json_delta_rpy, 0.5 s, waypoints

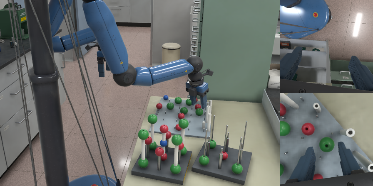R 569 -160 76, 25 14 -96, 49 -87 0, 47. L 196 216 148, 0 0 -100, 54 84 0, 94. Base. Camera -114 -1432 761, 27 87 -41, 96 -29 0

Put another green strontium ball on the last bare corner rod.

{"right": {"position": {"x": 0.5, "y": 0.3, "z": -43.8}, "rotation": {"roll": 0.1, "pitch": -0.1, "yaw": 0.0}}, "left": {"position": {"x": -0.1, "y": -0.2, "z": 0.0}}}
